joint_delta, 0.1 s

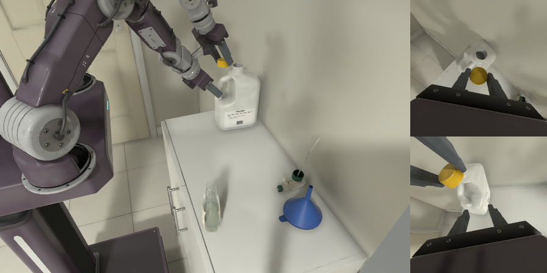R joints -41 43 100 62 -10 -39, 515 156 1030, 59 31 -75, 32 -94 -15, 53. L joints -2 28 96 -15 29 43, 571 202 1113, 46 11 -88, 46 -88 13, 47. Torso joints 756. Camera 247 -672 1529, 21 74 -64, 96 -29 -3

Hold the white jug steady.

R420618391531356500495 L483581327444643608490
